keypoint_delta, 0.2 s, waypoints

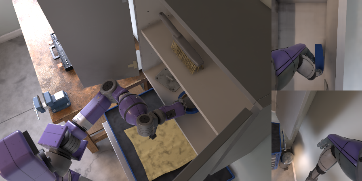R -242 799 -96, 0 100 0, 95 0 -32, 96, tips 15 -12 123, 21 106 124, 4 106 125, -13 107 122. L 102 967 515, 27 51 82, -94 32 11, 3, tips 17 -34 124, 16 -59 125, 6 -45 63, -11 -43 56. Camera 1009, -9 85 52, 100 10 0

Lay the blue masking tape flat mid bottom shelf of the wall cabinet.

R499499500501501500501501500 L502518502505499499496501501t502469486i505532483m500500500r500500500
